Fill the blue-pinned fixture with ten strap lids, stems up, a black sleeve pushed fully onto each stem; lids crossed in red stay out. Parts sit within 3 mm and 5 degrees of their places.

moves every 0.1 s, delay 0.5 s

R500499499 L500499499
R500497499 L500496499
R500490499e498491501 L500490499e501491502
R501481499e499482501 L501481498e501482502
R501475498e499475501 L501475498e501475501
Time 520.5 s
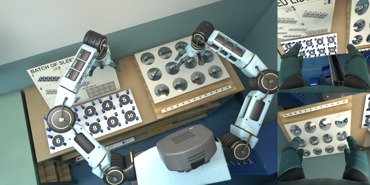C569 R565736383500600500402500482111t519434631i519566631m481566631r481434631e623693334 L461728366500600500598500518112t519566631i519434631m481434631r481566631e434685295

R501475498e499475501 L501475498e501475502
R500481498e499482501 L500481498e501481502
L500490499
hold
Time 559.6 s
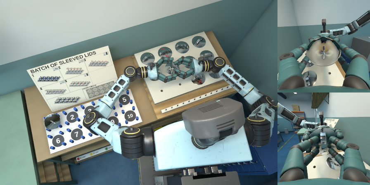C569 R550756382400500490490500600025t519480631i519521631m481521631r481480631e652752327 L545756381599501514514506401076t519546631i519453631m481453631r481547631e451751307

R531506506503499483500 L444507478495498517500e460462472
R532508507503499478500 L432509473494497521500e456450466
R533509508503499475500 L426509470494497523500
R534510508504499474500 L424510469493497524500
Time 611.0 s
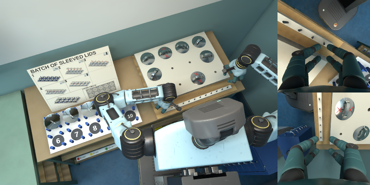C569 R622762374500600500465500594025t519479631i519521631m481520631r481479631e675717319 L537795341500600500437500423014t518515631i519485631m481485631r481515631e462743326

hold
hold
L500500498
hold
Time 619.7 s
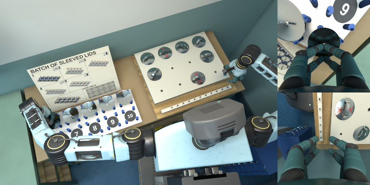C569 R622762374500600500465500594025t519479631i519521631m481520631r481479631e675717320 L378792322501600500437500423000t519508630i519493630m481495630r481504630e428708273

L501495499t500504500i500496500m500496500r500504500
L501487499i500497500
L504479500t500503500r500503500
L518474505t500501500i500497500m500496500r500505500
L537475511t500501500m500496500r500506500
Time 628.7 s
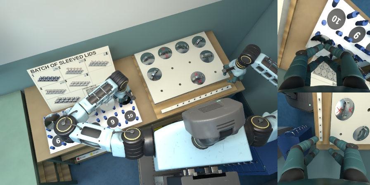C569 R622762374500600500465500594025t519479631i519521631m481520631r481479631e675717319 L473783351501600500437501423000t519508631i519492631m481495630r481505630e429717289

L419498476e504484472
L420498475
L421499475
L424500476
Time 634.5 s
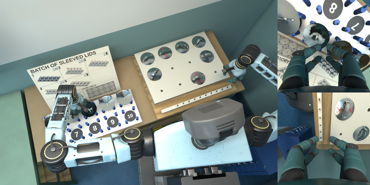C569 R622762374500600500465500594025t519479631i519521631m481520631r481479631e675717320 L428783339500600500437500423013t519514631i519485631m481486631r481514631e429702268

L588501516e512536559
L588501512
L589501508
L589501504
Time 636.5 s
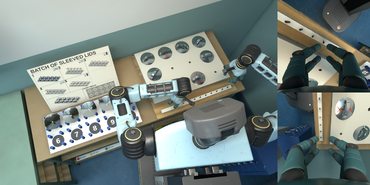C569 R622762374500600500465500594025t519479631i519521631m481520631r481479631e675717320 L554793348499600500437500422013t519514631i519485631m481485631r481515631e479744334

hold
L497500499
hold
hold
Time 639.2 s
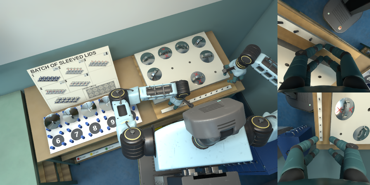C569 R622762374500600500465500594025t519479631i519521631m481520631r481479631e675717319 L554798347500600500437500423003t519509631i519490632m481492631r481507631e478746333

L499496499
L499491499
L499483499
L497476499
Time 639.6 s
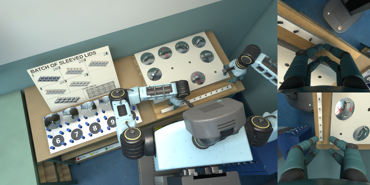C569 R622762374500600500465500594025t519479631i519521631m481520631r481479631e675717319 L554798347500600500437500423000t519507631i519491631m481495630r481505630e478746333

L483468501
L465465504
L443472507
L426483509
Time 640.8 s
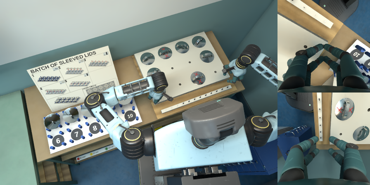C569 R622762374500600500465500594025t519479631i519521631m481520631r481479631e675717319 L519784352501600500437501423000t519507631i519491631m481495630r481505630e449734320

L411499487
L412498484
L412498481
L413498480
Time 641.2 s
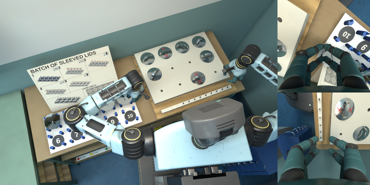C569 R622762374500600500465500594025t519479631i519521631m481520631r481479631e675717319 L490783353501600500437501423000t519507631i519491631m481495630r481505630e433724300

L413498479
L416499479
L430502482
L447507486
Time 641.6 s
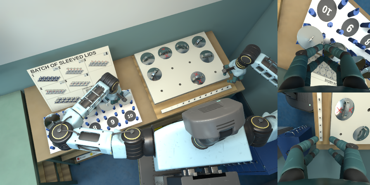C569 R622762374500600500465500594025t519479631i519521631m481520631r481479631e675717319 L462783349501600500437501423000t519507631i519491631m481495630r481505630e428713281

L469507492
L485505496
hold
hold
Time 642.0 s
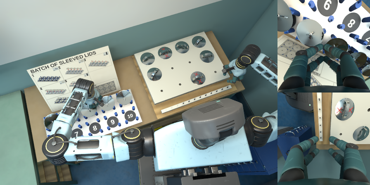C569 R622762374500600500465500594025t519479631i519521631m481520631r481479631e675717320 L435783342501600500437501423000t519507631i519491631m481495630r481505630e428704270

L500499498
hold
L501501499
L501504498
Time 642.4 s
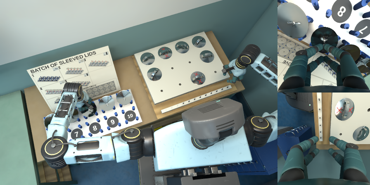C569 R622762374500600500465500594025t519479631i519521631m481520631r481479631e675717320 L427785341501600500437501423000t519507631i519491631m481495630r481505630e429703269

L501507498
L501509498
L501507499
hold
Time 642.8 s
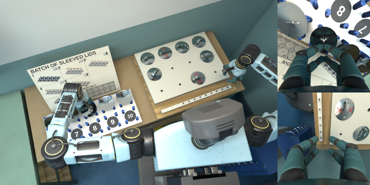C569 R622762374500600500465500594025t519479631i519521631m481520631r481479631e675717320 L427785340500600500437500423000t519507631i519491631m481495630r481505630e429703269

L501502499
hold
hold
hold
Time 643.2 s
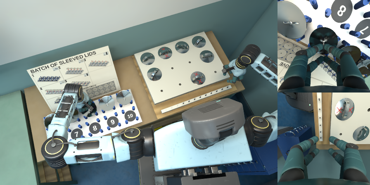C569 R622762374500600500465500594025t519479631i519521631m481520631r481479631e675717320 L427788340500600500437500423000t519507631i519491631m481495630r481505630e428703269

hold
hold
L501499499
L502499499
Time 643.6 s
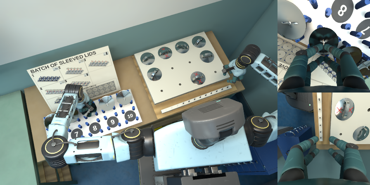C569 R622762374500600500465500594025t519479631i519521631m481520631r481479631e675717320 L427788340500600500437500423000t519507631i519491631m481495630r481505630e428703269

hold
hold
hold
L501502499t500486493i500525485m500520488r500480488
L501505499t500478487i500535475m500530479r500470479
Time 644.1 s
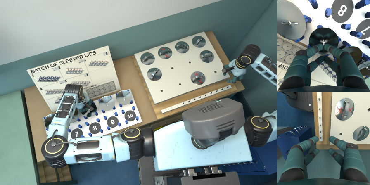C569 R622762374500600500465500594025t519479631i519521631m481520631r481479631e675717320 L428788340500600500437500423000t519507631i519491631m481495630r481505630e428703269

L500507499t500476486i500537472m500532476r500468476
L500508499r500468476
L500509499
L500509500
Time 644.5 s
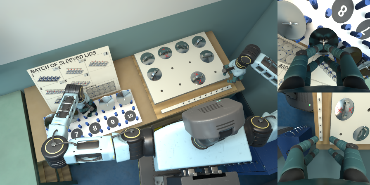C569 R622762374500600500465500594025t519479631i519521631m481520631r481479631e675717320 L428788340500600500437500423000t519507631i519491631m481495630r481505630e428703269

L500509500
L500508500
hold
hold
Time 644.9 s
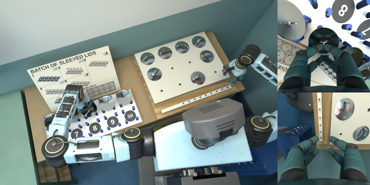C569 R622762374500600500465500594025t519479631i519521631m481520631r481479631e675717320 L428790340500600500437500423000t519507630i519492631m481495630r481505630e428704270

L500506499
hold
hold
L500503499t500482490i500529482m500525483r500474483
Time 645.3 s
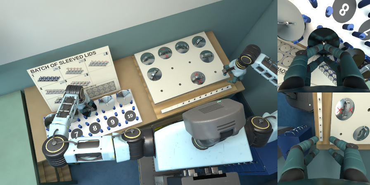C569 R622762373500600500465500594025t519479631i519521631m481520631r481479631e675717320 L428792340501600500437500423000t519507630i519492631m481495630r481505630e428705271

L500501499t500493497i500511495m500509495r500491495
L500499499t500501500i500499500m500499500r500501500
L501496499t500503500i500497500m500497500r500503500
L501488499t500505500i500495500m500495500r500505500
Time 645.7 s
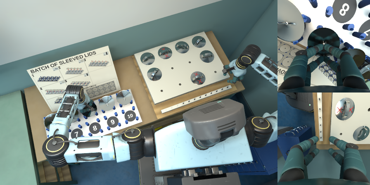C569 R622762373500600500465500594025t519479631i519521631m481520631r481479631e675717320 L428792340501600500437500423000t519507630i519492631m481495630r481505630e428705271

L504480499t500506500i500494500m500494500r500506500
L519475503m500494501r500506501e500500496
L537475508i500498500r500505501
L558482513
L572490516
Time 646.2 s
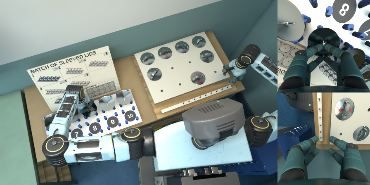C569 R622762374500600500465500594025t519479631i519521631m481520631r481479631e675717320 L428791340501600500437500423004t519510631i519490631m481492630r481507630e428704270

L581497518m500499500
L584500517
L585501516
L586501514
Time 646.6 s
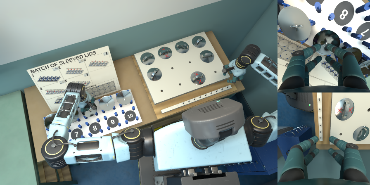C569 R622762374500600500465500594025t519479631i519521631m481520631r481479631e675717320 L434784342500600500437500423014t519515631i519485631m481486631r481513631e428705270

L587501512
L587501510e522536562
L587502507
L587502504
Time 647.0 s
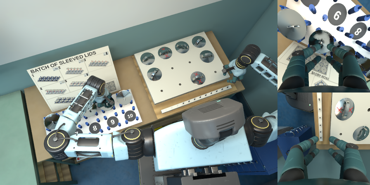C569 R622762374500600500465500594025t519479631i519521631m481520631r481479631e675717320 L459783348500600500437500423014t519515631i519485631m481485631r481514631e428713282

L587502501
L587501500
L587502497
L587502495e565522550
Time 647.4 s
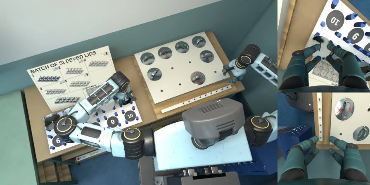C569 R622762374500600500465500594025t519479631i519521631m481520631r481479631e675717320 L487783352500600500437500422014t519515631i519485631m481485631r481514631e434725301

L587502494e569517545
L586502493
L585505493
L580510493
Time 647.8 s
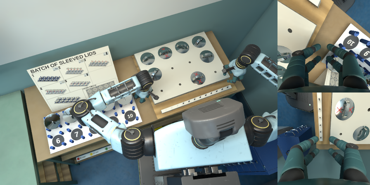C569 R622762374500600500465500594025t519479631i519521631m481520631r481479631e675717320 L515784353500600500437500422014t519515631i519485631m481485631r481514631e449735320

L561519494
L539526496
L518523497
L506515499
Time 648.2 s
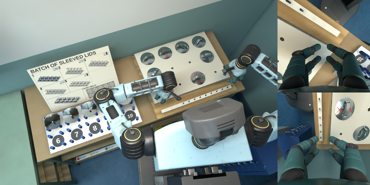C569 R622762374500600500465500594025t519479631i519521631m481520631r481479631e675717320 L542785352499600500437499422014t519515631i519485631m481485631r481514631e472740334

hold
hold
hold
L499500499500500500500
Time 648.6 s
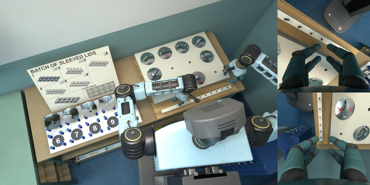C569 R622762374500600500465500594025t519479631i519521631m481520631r481479631e675717320 L562791351499600500437499422014t519515631i519485631m481485631r481514631e487744336

L498502499
L497506499
L497510500
L498511500
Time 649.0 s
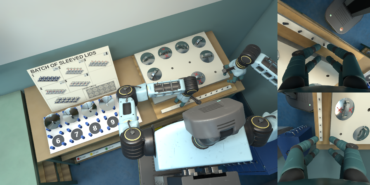C569 R622762374500600500465500594025t519479631i519521631m481520631r481479631e675717320 L563794351500600500437500423014t519515631i519485631m481485631r481514631e488744336

L499509500
L499506499
hold
hold
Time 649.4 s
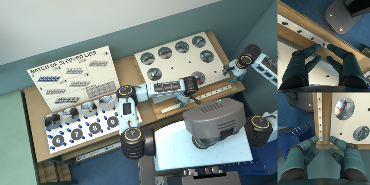C569 R622762374500600500465500594025t519479631i519521631m481520631r481479631e675717320 L562795351500600500437500423014t519515631i519485631m481485631r481514631e487745336

hold
hold
hold
hold
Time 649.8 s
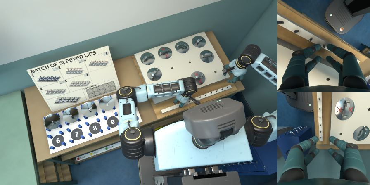C569 R622762374500600500465500594025t519479631i519521631m481520631r481479631e675717320 L562798351500600500437500423014t519515631i519485631m481485631r481514631e487746335

L499499499
L498499499
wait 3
L500499499
L501499499
hold
hold
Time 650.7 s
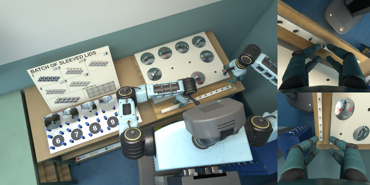C569 R622762374500600500465500594025t519479631i519521631m481520631r481479631e675717320 L562798351500600500437500423014t519515631i519485631m481485631r481514631e487746335

hold
hold
Lt500496500i500505500m500505500r500496500
hold
Lt500496500i500505500r500495500
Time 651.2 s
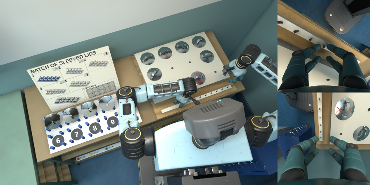C569 R622762374500600500465500594025t519479631i519521631m481520631r481479631e675717320 L562798351500600500437500423014t519515631i519485631m481485631r481514631e487745335

Lt500496500i500505500m500505500r500495500
Lt500496500i500505500m500505500r500495500
Lt500496500i500502500r500495500
Lt500498499i500504498m500502499r500498499
Lt500494497i500511495m500509496r500491496
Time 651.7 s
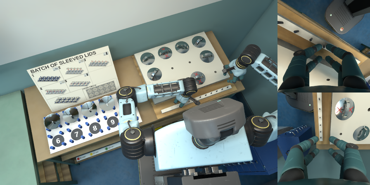C569 R622762374500600500465500594025t519479631i519521631m481520631r481479631e675717320 L562798351500600500437500423006t519512631i519489631m481489631r481511631e487745335

Lt500490494i500518490m500515491r500485491
Lt500488494i500520489m500517490r500483490
Lm500517491r500483491
Li500519490
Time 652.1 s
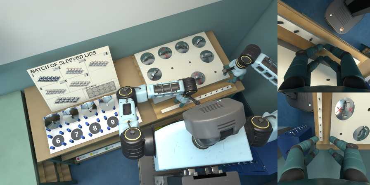C569 R622762374500600500465500594025t519479631i519521631m481520631r481479631e675717320 L562798351500600500437500423003t519509631i519491632m481493631r481507631e487745335

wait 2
L499496499
L499491499
L499483499
L497475499
L484468500
L466465501
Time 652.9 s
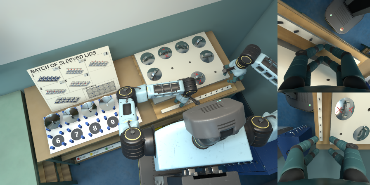C569 R622762374500600500465500594025t519479631i519521631m481520631r481479631e675717320 L562798351500600500437500423000t519508630i519492631m481495630r481505630e487745335

L444473502e450486494
L428483503e436486484
L418492504e428486474
L413496504e427484465
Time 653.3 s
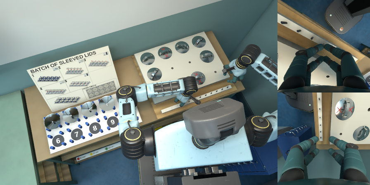C569 R622762374500600500465500594025t519479631i519521631m481520631r481479631e675717320 L562792351500600500437500423000t519508630i519492631m481495630r481505630e486743336

L412498503
L412499503
L412499501
L411499501
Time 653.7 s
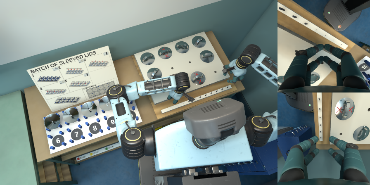C569 R622762374500600500465500594025t519479631i519521631m481520631r481479631e675717319 L545784352501600501437501423000t519508630i519492631m481495630r481505630e468739332

L411499499
L412499497
L412498494
L413498492
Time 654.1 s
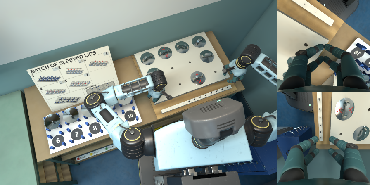C569 R622762374500600500465500594025t519479631i519521631m481520631r481479631e675717319 L518783353501600500437501423000t519508630i519492631m481495630r481505630e446733318

L414498491
L417498491
L430502492
L448507493
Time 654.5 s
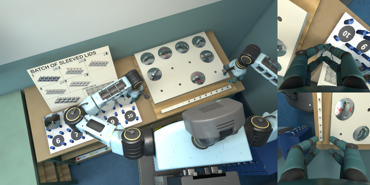C569 R622762374500600500465500594025t519479631i519521631m481520631r481479631e675717319 L490783353501600500437501423000t519508630i519492631m481495630r481505630e433724298

L469507495
hold
hold
hold
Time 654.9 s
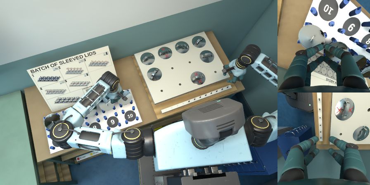C569 R622762374500600500465500594025t519479631i519521631m481520631r481479631e675717319 L463783351501600500437501423000t519508630i519492631m481495630r481505630e428713282

hold
L500500499
hold
L500502499
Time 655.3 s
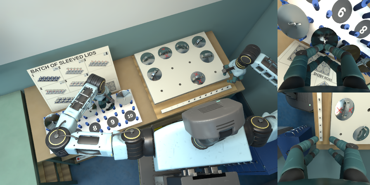C569 R622762374500600500465500594025t519479631i519521631m481520631r481479631e675717320 L452785349501600500437500423000t519508630i519492631m481495630r481505630e428711279

L501505499
L501508499
L501510499
L501508499
L501505499
hold
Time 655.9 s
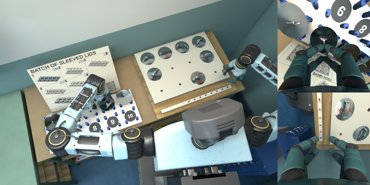C569 R622762374500600500465500594025t519479631i519521631m481520631r481479631e675717320 L452785349500600500437500423000t519508630i519492631m481495630r481505630e428711279

hold
hold
hold
hold
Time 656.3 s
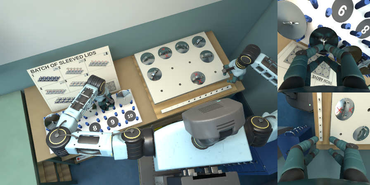C569 R622762374500600500465500594025t519479631i519521631m481520631r481479631e675717320 L452788349500600500437500423000t519508630i519492631m481495630r481505630e428712280

hold
hold
hold
L501502499t500483491i500528482m500525484r500475484
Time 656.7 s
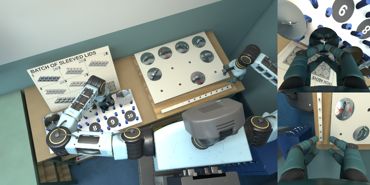C569 R622762374500600500465500594025t519479631i519521631m481520631r481479631e675717320 L452789349500600500437500423000t519508630i519492631m481495630r481505630e428712280

L501505499t500478487i500535475m500532476r500468476
L501507499t500477487i500535474
L501508500m500532476
L500509500r500468476
L500509500
L500508500
L500509500
hold
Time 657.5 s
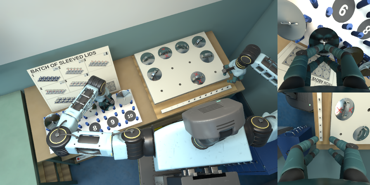C569 R622762374500600500465500594025t519479631i519521631m481520631r481479631e675717320 L452790349500600500437500423000t519508630i519493630m481495630r481505630e428713280

hold
hold
L500504499t500488495i500519490m500518490r500482490
L500502499t500499500i500499500m500500499r500499500
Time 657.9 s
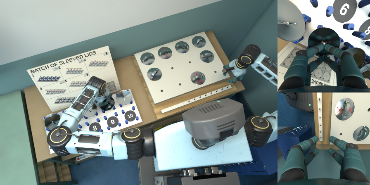C569 R622762373500600500465500594025t519479631i519521631m481520631r481479631e675717320 L452792349500600500437500423000t519508630i519493630m481495630r481505630e428714281

L500499499t500502500i500498500m500498500r500502500
L500495499t500504500i500496500m500496500r500504500
L501487499i500497500
L504479499m500498500r500503500
L518475501i500497500m500496500r500505500
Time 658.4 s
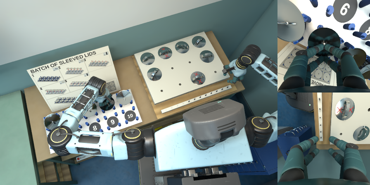C569 R622762373500600500465500594025t519479631i519521631m481520631r481479631e675717320 L453792349500600500437500423000t519509630i519493630m481495630r481505630e428714281

L536475502t500501500i500497500m500495500
L557483504t500502501i500497501m500496501r500504501
L571491506m500497501r500503501e507523538
L580498505e512528548
